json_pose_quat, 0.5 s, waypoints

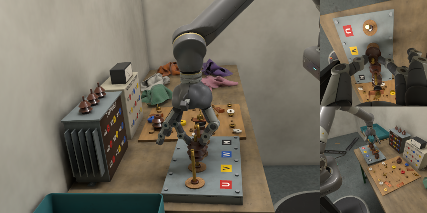R 586 374 133, 1 0 -100, 97 -26 1, 23, tips 0 -26 175, 30 100 175, 0 21 178, -30 98 176. Camera 546 1253 573, 14 -93 -35, -99 -11 -10
{"arm": {"position": [0.586, 0.374, 0.133], "rotation": [0.003, 0.793, 0.609, 0.004], "gripper": 0.023, "thumb": [0.000, -0.026, 0.175], "index": [0.030, 0.100, 0.175], "middle": [0.000, 0.021, 0.178], "ring": [-0.030, 0.098, 0.176]}}

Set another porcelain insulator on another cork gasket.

{"arm": {"position": [0.585, 0.375, 0.104], "rotation": [0.003, 0.793, 0.609, 0.006], "gripper": 0.009, "thumb": [0.000, -0.012, 0.171], "middle": [0.000, -0.001, 0.169]}}
